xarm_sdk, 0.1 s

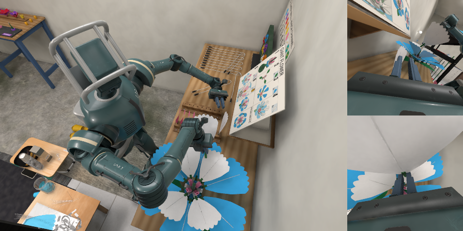R 456 -18 1047, 33 3 -94, 94 2 33, 9. L 495 324 983, 31 -95 7, -93 -28 23, 17. Base. Camera 453 -434 1877, -19 56 -81, 96 28 -3
right.set_servo_cartesian([455.8, -17.7, 1046.6, 160.6, -1.0, 91.7])
right.set_gripper_position(70)
left.set_servo_cartesian([494.6, 324.3, 983.2, 72.3, -75.8, 35.2])
left.set_gripper_position(133)
base.move(0.0, 0.0, 0.0)

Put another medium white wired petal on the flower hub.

right.set_servo_cartesian([436.7, -44.2, 1031.1, 163.1, 3.6, 107.5])
right.set_gripper_position(4)
left.set_servo_cartesian([503.8, 328.0, 949.0, 67.8, -78.5, 37.3])
base.move(-0.1, 0.0, 0.0)
